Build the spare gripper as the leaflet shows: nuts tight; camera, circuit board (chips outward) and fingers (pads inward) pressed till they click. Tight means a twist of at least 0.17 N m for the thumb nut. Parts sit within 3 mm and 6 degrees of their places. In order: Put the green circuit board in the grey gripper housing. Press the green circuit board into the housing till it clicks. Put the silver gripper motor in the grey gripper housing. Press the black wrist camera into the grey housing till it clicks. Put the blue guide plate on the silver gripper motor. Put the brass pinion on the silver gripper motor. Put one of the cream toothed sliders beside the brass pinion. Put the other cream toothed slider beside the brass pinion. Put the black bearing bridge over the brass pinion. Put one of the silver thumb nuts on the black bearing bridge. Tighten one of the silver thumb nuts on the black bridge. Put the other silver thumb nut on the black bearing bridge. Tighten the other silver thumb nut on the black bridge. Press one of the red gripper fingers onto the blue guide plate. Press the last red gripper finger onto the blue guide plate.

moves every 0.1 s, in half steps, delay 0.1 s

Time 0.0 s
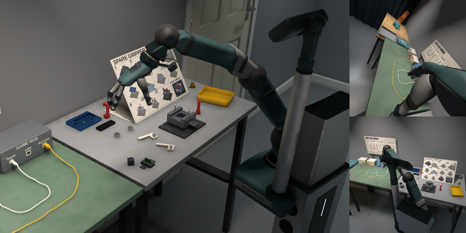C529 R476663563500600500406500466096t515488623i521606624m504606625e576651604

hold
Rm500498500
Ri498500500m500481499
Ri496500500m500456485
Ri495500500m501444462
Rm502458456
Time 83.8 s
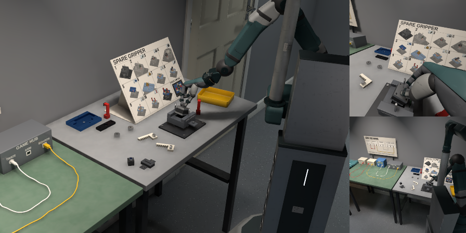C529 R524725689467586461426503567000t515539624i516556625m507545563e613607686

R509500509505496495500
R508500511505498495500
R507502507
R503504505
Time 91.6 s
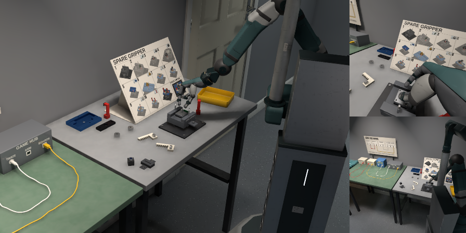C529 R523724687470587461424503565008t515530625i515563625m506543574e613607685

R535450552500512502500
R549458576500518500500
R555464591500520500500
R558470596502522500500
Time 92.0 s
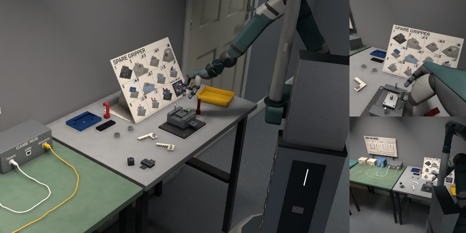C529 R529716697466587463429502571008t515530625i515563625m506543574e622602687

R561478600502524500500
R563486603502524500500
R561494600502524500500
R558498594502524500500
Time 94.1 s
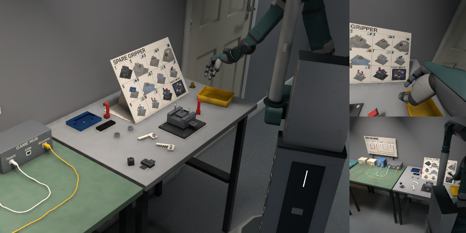C529 R553711735456587479458501591008t515530625i515563625m506543574e637597692

B448503445
R500500500500500500500 B441503439
B435504434
B431504429
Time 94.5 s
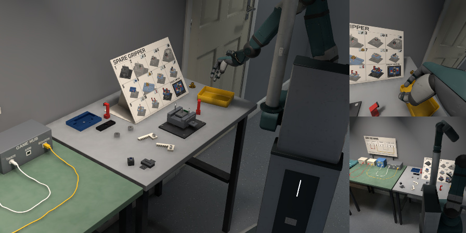C529 R559711730453587486473501596008t515530625i515563625m506543574e636597675

B430505428
R502500502 B431505429
R502500502 B434504433
B439504439
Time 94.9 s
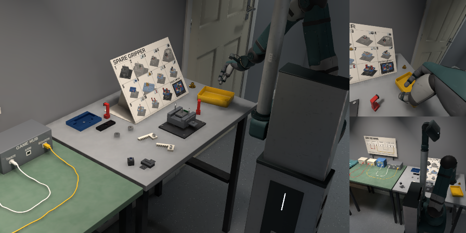C529 R567711722451587496494501600008t515530625i515563625m506543574e630597653

B446503445
B455502453
R500500502 B465502464
B476501475
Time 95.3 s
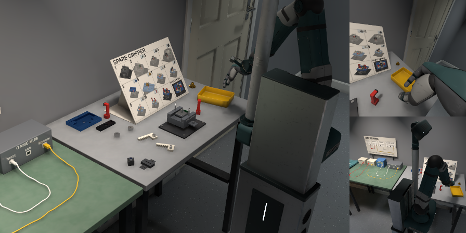C529 R571710715451587504510500599008t515530625i515563625m506543574e621597635

B487501488
R500500500 B494501497
B492501501
B483501503
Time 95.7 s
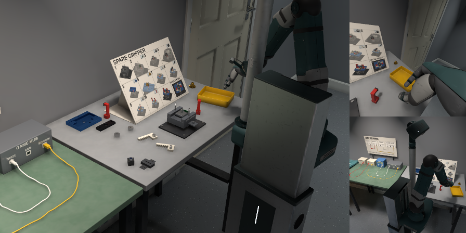C529 R571710712451587507515501599008t515530625i515563625m506543574e618597631

B474501506
B465500510
R500500500 B458500513
B450500513
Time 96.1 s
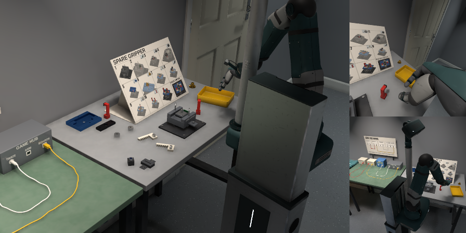C529 R563710705451587506514501599008t515530625i515563625m506543574e611596624

B444499515
B438499517
B434499517
B431499516
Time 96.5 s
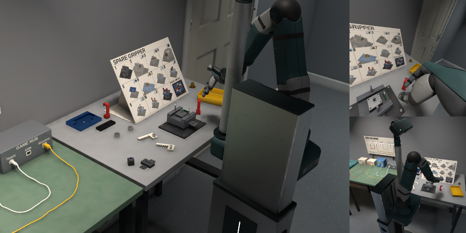C529 R543711687451587504510501599008t515530625i515563625m506543574e593597608

B428499518
B426498517
B426498518
B427498516
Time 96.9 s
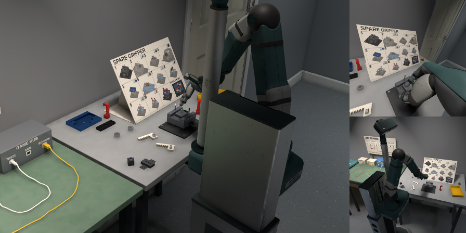C529 R517711662451587502506501600008t515530625i515563625m506543574e572597585

B429499514
B433499513
B437499514
B442499513
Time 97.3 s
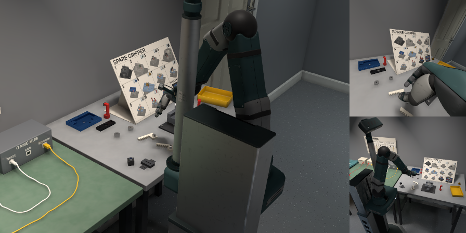C529 R494710637451587500501501600008t515530625i515563625m506543574e551597562

B447499511
B454499509
B462499507
B470499504
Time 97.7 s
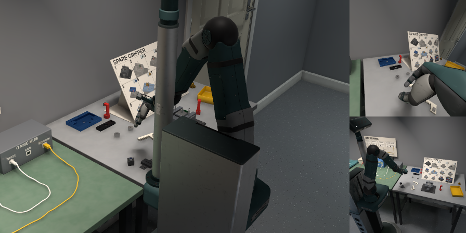C529 R476710617451587498498501600008t515530625i515563625m506543574e536597544

B479499503
B488499501
hold
hold
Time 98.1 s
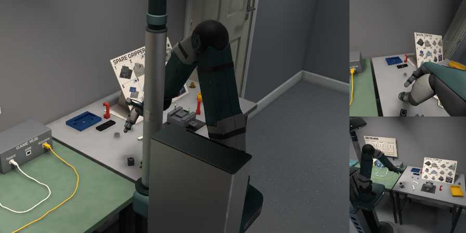C529 R469710608451587498496500600008t515530625i515563625m506543574e530597536

hold
hold
R504494499501496494500t500497500i500503500 B500500500
R510494502502492488500t500494500i500506500
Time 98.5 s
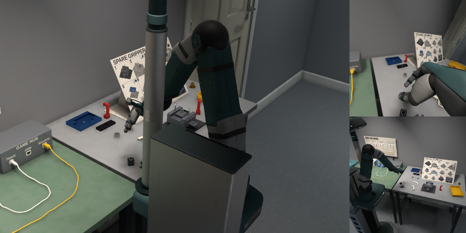C529 R469710608451587498497501600008t515530625i515563625m506543574e530597536

R518520501503486482500t500494500
R524554500503484478500t500495500i499505500
R524578502503482478500t500495500i499505500
R522582501503484480500t500495500i499505500
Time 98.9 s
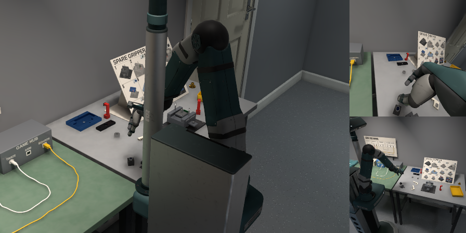C529 R473715608462592496488500599017t515524625i515569625m506543574e529597539

R518578501502488486500i500503500
R512570502501494492500
R506560501
R502548500
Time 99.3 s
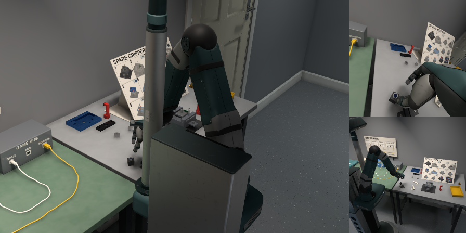C529 R477731608472596494479500598024t515520625i515573625m506543574e523604550

R500526500
R500508500
hold
hold
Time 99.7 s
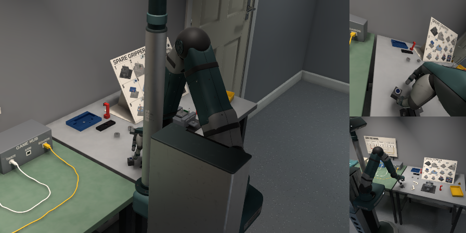C529 R477738608472596494479500598024t515520625i515573625m506543574e520608554

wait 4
R500500498
hold
hold
hold
R490518497500498500500
R483534495500498502500
R483538495
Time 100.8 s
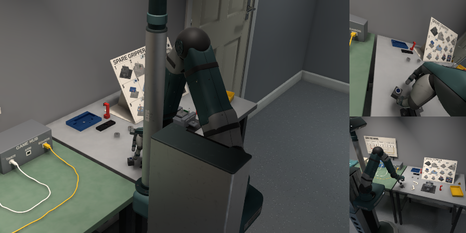C529 R476739608472596494478500598024t515520625i515573625m506543574e519608555

R488530496500500502500
R494516497
R498506500
hold
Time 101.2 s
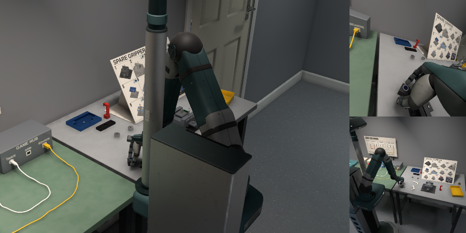C529 R474745607471595493478500598024t515520625i515573625m506543574e515613559

Rt500507500i500495500
hold
Ri500495500
Rt500505500i500494500
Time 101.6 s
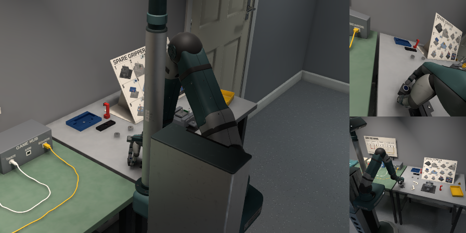C529 R473745607471595493478500598018t515524625i515570626m506543574e515613559

Rt500505500i500494500
Rt500505500i500494500
Rt500502500i500499500
Rt501503499i501495499m500500499
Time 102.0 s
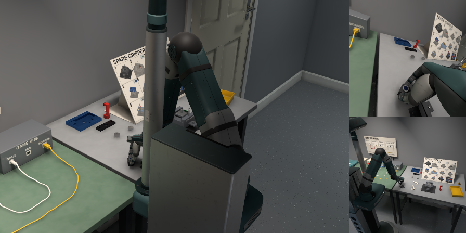C529 R473745607471595493478500598010t515529625i515565626m506543574e515613559

Rt501507497i501491497m500500497
Rt501508497
Rt500509498i501491498m500500497
Rm500500497
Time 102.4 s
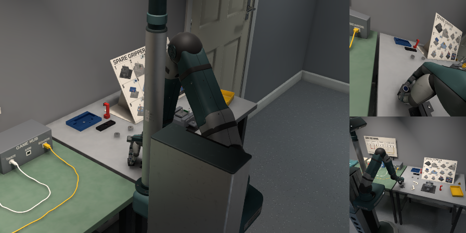C529 R473745607471595493478500598010t515529624i515563625m506544572e515613559

Rm500500497
Rt501509498m500500497
hold
Rm500500497
hold
R500500500500502502500m500500497
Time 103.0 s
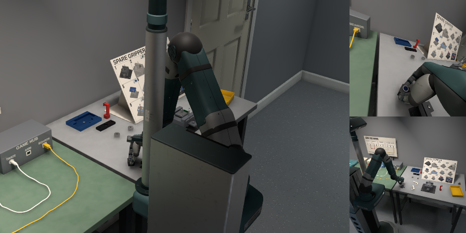C529 R473745607471595493478500598009t515529624i515564626m507544567e515613559

R502502498499510508500
R504504499498518516500m500501498
R504504499497522522500
R504506499496524524500
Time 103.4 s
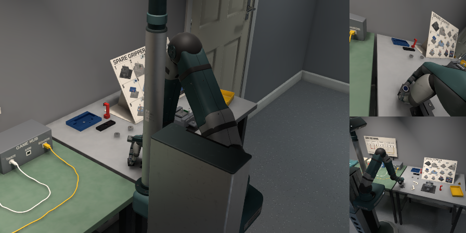C529 R474746607465594495484500599010t515529624i515564626m507544564e515614560

R505506497498522524500
R505506497500522524500
R505506497500520526500
R505506497500518524500t501506498i501493498m500500499
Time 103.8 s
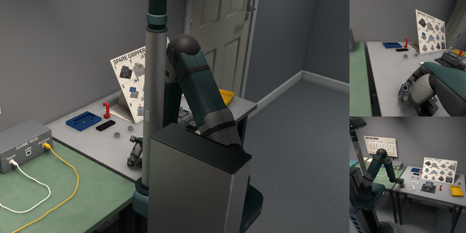C529 R474746607449586500500500600010t515529624i515564626m507545564e514616562

R504502499500512516500t500502500i500498500
R502500500t500499500i500501500m500500501
Rt500497500i500503500m500500501
Rt500495500i500505500
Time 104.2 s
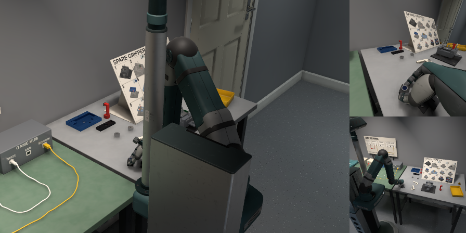C529 R474746607440580505510501600011t515528625i515564626m507545563e513619564

Rt500490499i500511499m500501503
Rt500493500i500508500m500499507
Rt500496500m500498508
Rm500499506
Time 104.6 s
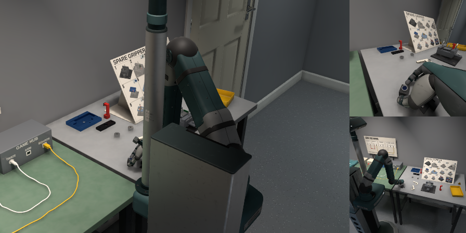C529 R474746607440580505510501600024t515520624i515574625m507545567e513619564

Ri500499500m500500504
R500498498501496494500
R498496498500492490500t501506500i500493499
R498498498499494492500t501505500
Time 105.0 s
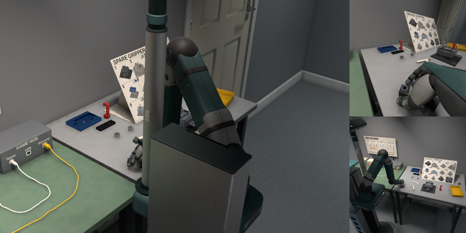C529 R474746607441580505508500600024t515519624i515574626m507544574e513618564

Rt500505500i500494500
R500500500t500504500i500496500
Rt500504500i500496500
Rt500504500i500495500
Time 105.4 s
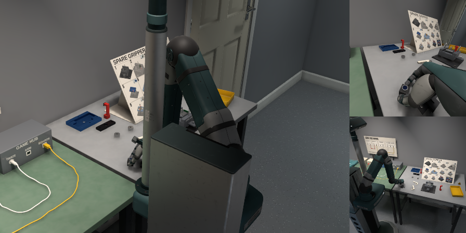C529 R474746607443582503506500600015t515525624i515567625m507544574e513617563

Rt500504500i500496500
Rt500502500i499500500
Rt500505498i500495498
Rt501511497i502489497m500500497
